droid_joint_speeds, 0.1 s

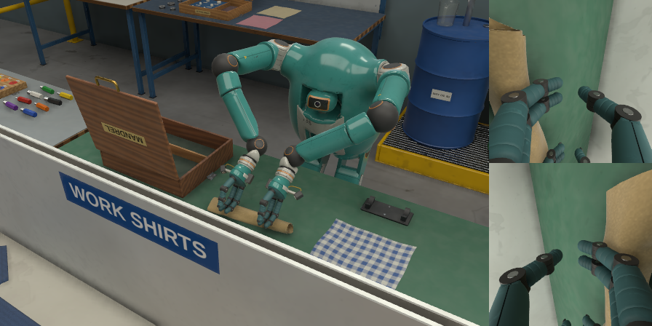R joints 118 35 -124 92 -150 56 126, 677 -82 48, 85 -3 -53, -53 1 -85, 20, tips 0 -19 145, 12 18 147, -12 18 147. L joints 108 39 -108 93 -153 60 112, 672 63 48, 84 -1 -54, 54 -2 84, 20, tips 0 19 145, 12 -18 147, -12 -18 147. Torso joints 442. Base. Camera 1605 607 983, -70 -45 -56, -54 84 -2

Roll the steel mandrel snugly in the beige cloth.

[0.18, 0.17, 0.07, 0.18, 0.24, -0.06, -0.16, 0.79, 0.000, 0.000, 0.000, 0.000, 0.000, 0.000, 0.000, 0.000, 0.000, 0.00, 0.01, 0.01, 0.00, 0.00, 0.00, -0.01, 0.79, 0.000, 0.000, 0.000, 0.000, 0.000, 0.000, 0.000, 0.000, 0.000, 0.000, 0.000, 0.000, 0.00]
